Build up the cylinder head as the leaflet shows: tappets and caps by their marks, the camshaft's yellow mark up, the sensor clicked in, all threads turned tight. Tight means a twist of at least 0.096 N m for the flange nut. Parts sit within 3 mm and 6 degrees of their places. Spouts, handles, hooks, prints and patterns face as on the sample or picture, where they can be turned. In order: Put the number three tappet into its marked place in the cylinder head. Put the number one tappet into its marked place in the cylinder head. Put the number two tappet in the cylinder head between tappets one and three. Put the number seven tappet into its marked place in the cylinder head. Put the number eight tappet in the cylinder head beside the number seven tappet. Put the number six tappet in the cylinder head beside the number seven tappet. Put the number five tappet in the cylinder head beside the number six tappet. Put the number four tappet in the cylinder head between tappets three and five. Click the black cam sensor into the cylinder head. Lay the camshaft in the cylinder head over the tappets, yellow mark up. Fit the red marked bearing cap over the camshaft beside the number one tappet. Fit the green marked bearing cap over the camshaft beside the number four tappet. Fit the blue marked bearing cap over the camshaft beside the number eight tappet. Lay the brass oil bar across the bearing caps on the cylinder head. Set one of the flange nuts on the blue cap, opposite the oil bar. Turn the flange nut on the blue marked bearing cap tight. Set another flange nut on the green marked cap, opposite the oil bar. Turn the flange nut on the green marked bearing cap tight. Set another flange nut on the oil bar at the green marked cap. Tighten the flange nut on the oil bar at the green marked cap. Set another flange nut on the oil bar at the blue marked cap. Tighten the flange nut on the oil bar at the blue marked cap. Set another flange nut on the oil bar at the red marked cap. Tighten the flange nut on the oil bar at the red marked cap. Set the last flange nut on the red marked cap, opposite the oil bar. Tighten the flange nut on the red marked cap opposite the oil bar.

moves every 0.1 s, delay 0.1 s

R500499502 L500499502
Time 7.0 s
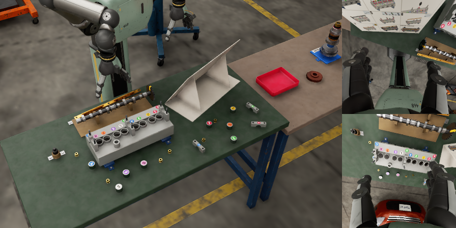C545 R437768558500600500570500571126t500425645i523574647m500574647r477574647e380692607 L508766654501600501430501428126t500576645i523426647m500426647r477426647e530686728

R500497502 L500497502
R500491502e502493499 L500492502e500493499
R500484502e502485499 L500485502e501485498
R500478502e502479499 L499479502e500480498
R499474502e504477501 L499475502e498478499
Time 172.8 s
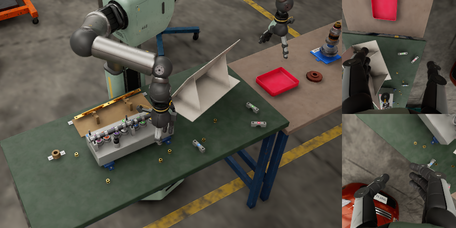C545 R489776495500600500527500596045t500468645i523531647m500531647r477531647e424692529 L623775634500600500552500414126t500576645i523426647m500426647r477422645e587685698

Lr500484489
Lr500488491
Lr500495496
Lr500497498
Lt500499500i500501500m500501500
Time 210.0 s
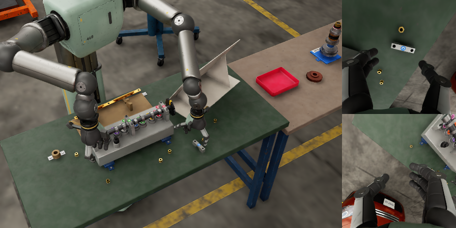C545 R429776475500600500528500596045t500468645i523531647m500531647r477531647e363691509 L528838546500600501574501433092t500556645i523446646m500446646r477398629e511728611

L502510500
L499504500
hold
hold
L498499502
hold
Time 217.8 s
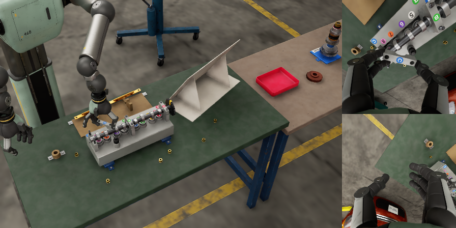C545 R355775483500600500528500596045t500468645i523531647m500531647r477531647e291692516 L424806538500600500597500476052t500543645i523462647m500473646r477422644e427712607

B489492499
hold
hold
hold
hold
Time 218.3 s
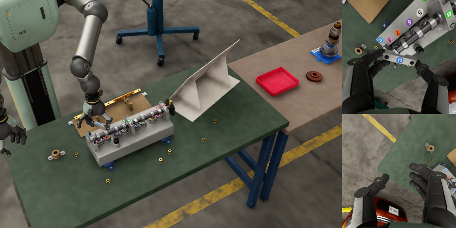C545 R351776483500600500528500596045t500468645i523531647m500531647r477531647e285693516 L420807538499600500597501476052t500543645i523462647m500473646r477422644e418713607

hold
hold
hold
hold
hold
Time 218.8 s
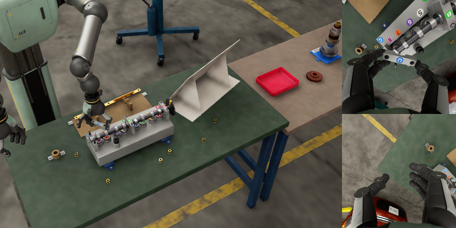C545 R351776483500600500528500596045t500468645i523531647m500531647r477531647e285693516 L419806538500600500597500476052t500543645i523462647m500473646r477422644e418713607

hold
L493498497
L489497495500503500500
L488497494500511500500
L489498494500519499500
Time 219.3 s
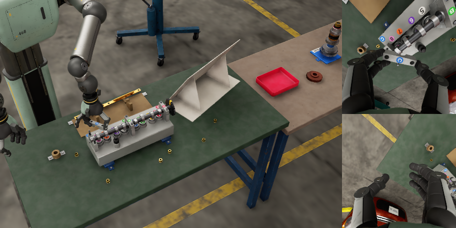C545 R351776483500600500528500596045t500468645i523531647m500531647r477531647e285693516 L417805537499600500596501472052t500543645i523462647m500473646r477422644e417713606

L487499493500529499500
L486500493500535500500
L488502494500530499500
L491504495500521499500
L493508497500511500500
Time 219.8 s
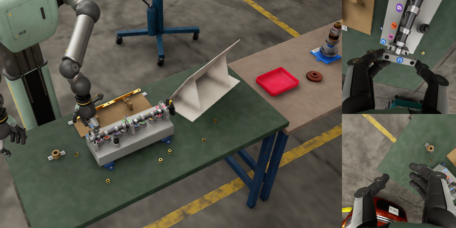C545 R351776483500600500528500596045t500468645i523531647m500531647r477531647e285693516 L411805534500600500569500428052t500543645i523462647m500473646r477422644e411710604

L496510498
L497508499
L498504498
hold
hold
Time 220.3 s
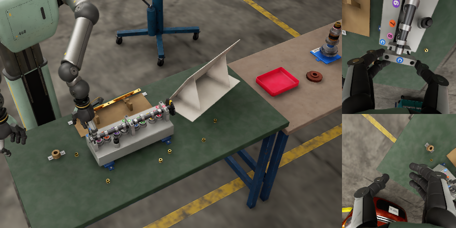C545 R351776483500600500528500596045t500468645i523531647m500531647r477531647e285693516 L409809533500600500565500424052t500543645i523462647m500473646r477422644e410712602

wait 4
L499501499
L499501498
L499501497
hold
hold
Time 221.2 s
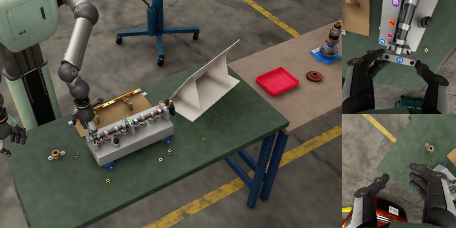C545 R351776483500600500528500596045t500468645i523531647m500531647r477531647e285693516 L409809533500600500565500424052t500543645i523462647m500473646r477422644e409712602

hold
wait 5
L498502500501501499500
L498504500502501499500
L498505500502500499500
L498505500
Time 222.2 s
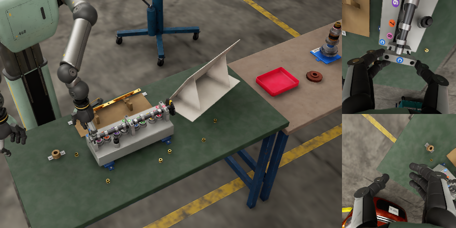C545 R351776483500600500528500596045t500468645i523531647m500531647r477531647e285693516 L409809533500600501565501424052t500543645i523462647m500473646r477422644e408713601

L498507499
L499509499
L499511499
L500511499
L499511499
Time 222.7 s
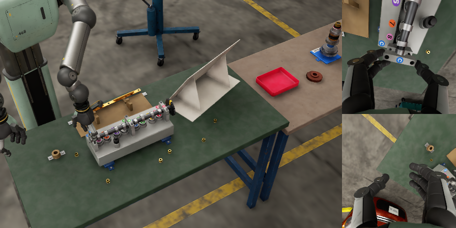C545 R351776483500600500528500596045t500468645i523531647m500531647r477531647e285693516 L409813533501600502565501424052t500543645i523462647m500473646r477422644e407716601

L499511499
L499511499
L499509499e511508504
L499506499
hold
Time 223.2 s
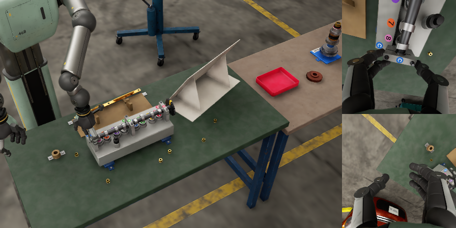C545 R351776483500600500528500596045t500468645i523531647m500531647r477531647e285693516 L409819533501600502565501424052t500543645i523462647m500473646r477422644e406720600

L499501499
hold
L499501499
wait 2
Lt500493500i500510499m500500501
L499501499t500498500i500503500m500500501
Lt500501500i500499500m500499500
hold
L499501499t500501500m500499499
Lt500501500i500499500m500498500
Lt500503500i500497500m500495500r500498499
Lt500507500i500493500m500488500r500491496
